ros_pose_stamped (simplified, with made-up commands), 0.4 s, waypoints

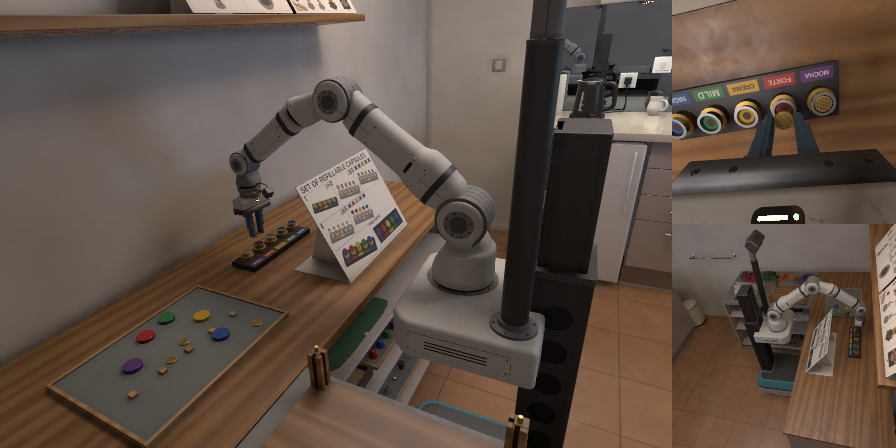R 696 -10 90, 0 0 -100, 12 99 0, 24. Base. Camera -135 900 625, 47 -79 -40, -87 -48 -8
pose: {position: {x: 0.6964, y: -0.0104, z: 0.0899}, orientation: {x: -0.061, y: -0.998, z: -0.002, w: 0.002}}
gripper: {position: 0.0242}
base: {forward: 0.0000, left: 0.0000, turn_left: 0.000}

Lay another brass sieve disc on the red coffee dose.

pose: {position: {x: 0.6964, y: -0.0104, z: 0.0739}, orientation: {x: -0.067, y: -0.998, z: 0.000, w: 0.001}}
gripper: {position: 0.0188}
base: {forward: 0.0001, left: 0.0000, turn_left: 0.000}
